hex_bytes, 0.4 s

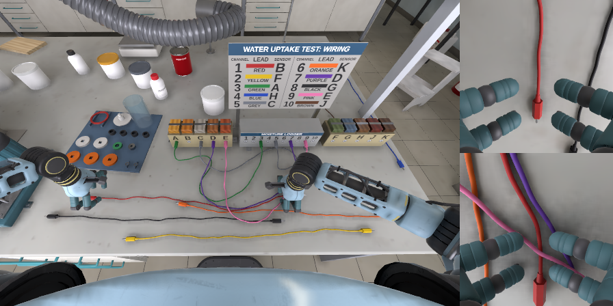R 203 650 236, 0 100 0, -2 0 100, 21, tips 19 -18 108, 19 19 108, -19 20 109, -19 -20 109. L -456 608 232, 0 100 0, 0 0 -100, 29, tips 19 22 109, 19 -23 109, -19 -22 109, -19 22 109. Base. Head 0 56. Camera 645, 0 83 56, 100 0 0

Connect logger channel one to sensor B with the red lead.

86C800703800800800C398007DC80980082180A8008187FB8007ED8067FC800802800800800BE1800800800800800800800800800800800800800800800800800
